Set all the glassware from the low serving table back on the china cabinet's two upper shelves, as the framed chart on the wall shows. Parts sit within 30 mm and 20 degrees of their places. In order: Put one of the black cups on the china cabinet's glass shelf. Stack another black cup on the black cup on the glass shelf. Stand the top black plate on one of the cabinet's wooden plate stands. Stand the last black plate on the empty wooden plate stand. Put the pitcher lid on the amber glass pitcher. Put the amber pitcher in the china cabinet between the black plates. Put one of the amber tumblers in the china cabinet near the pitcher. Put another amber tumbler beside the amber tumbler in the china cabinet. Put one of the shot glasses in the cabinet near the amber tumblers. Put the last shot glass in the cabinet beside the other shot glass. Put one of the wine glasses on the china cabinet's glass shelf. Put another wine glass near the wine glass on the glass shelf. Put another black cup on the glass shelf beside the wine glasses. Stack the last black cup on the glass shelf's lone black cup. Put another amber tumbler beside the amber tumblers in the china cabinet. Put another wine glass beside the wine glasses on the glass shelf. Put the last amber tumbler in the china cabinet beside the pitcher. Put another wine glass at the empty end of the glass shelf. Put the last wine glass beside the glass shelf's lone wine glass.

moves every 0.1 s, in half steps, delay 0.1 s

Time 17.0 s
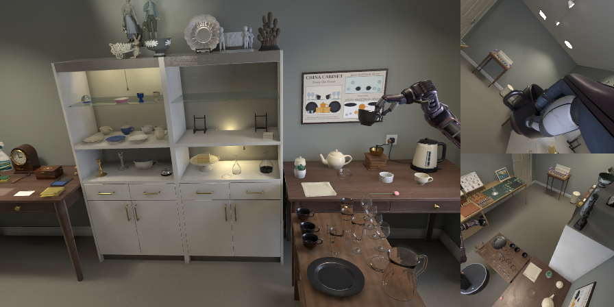C520 R654588574447584510416446506000t513535604i517547605m504542605r490542602l478540591e738603606

B496575500
Rm500495498r502491495 B496572499
B496571499
B496567500
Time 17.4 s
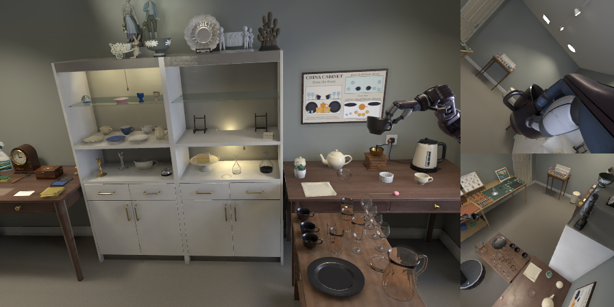C520 R650588543447584510416446506000t513535604i517547605m504542605r489541602l478540591e734603574

B496565500
B496562500
B497558500
B497553500
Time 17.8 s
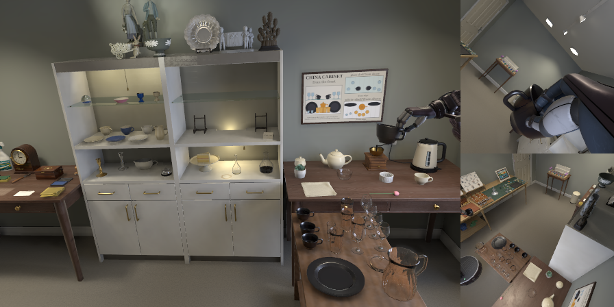C520 R647588515447584510416446506000t513535604i517547605m504542605r489541602l478540591e731603546

B497549500
B497544500
B498539500
B498533500
